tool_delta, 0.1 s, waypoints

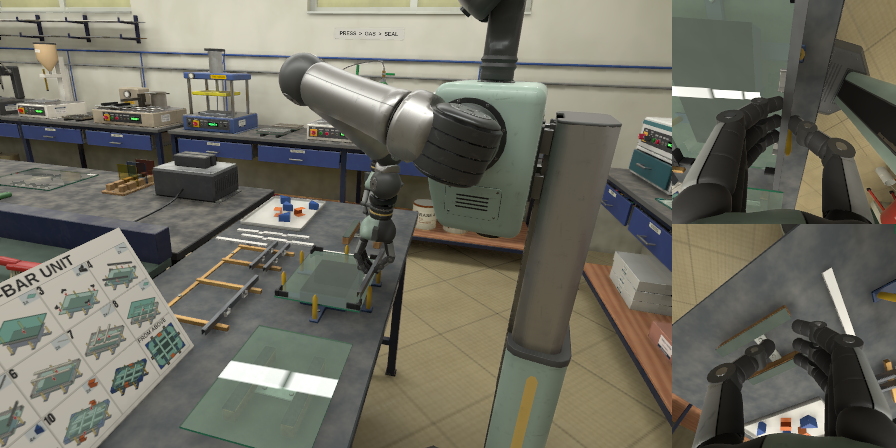R 155 469 1337, 1 100 0, -68 1 -74, 20, tips 0 -20 145, 23 18 146, 0 18 146, -23 18 147. L 112 504 1002, -8 100 3, 96 8 -28, 4, tips 0 13 144, 23 -8 146, 0 -9 146, -23 -10 146. Base. Camera 1456, 1 36 93, 100 -3 0

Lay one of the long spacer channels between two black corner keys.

R500500500500500500499t500500499i500500500m500500500r500500499 L501496506500502496496t500479489i500514494m500512494r500512495 B500500500
